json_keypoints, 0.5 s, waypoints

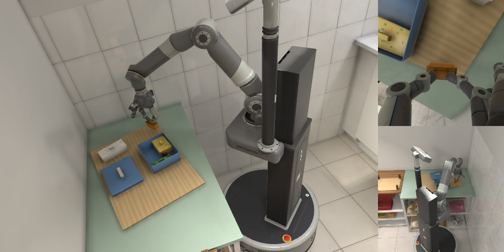R 574 236 107, 0 0 -100, 100 -6 0, 18, tips 0 -21 175, 30 111 168, 0 20 177, -30 111 167. Base. Camera -413 985 1019, 53 -56 -64, -80 -58 -16
{"arm": {"points": [574.1, 235.8, 226.6, 554.7, 236.7, 106.6, 592.9, 234.6, 106.6], "thumb": [0.0, -21.1, 175.1], "index": [30.3, 111.1, 167.9], "middle": [0.0, 20.4, 177.0], "ring": [-30.3, 111.0, 167.5]}, "base": [0.0, 0.0, 0.000]}

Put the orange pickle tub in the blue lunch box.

{"arm": {"points": [469.2, 285.0, 254.9, 458.0, 286.8, 134.9, 480.6, 281.5, 134.9], "thumb": [0.0, -9.9, 171.3], "index": [30.3, 98.1, 174.7], "middle": [0.0, 2.2, 170.5], "ring": [-30.3, 95.9, 175.8]}, "base": [0.3, 0.0, 0.000]}
